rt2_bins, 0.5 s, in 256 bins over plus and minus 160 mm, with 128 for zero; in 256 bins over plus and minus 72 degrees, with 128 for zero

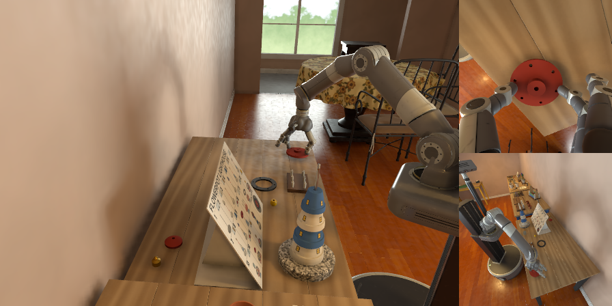R 650 -293 46, 0 0 -100, 99 -11 0, 81, tips 0 -48 176, 30 103 173, 0 56 178, -30 107 171. Base. Camera 72 1185 759, 50 -75 -43, -83 -56 1

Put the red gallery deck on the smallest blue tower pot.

0 108 180 185 128 128 148 145 128 128 128 128 124 130 128 128 128 128 128 128 128 128 128
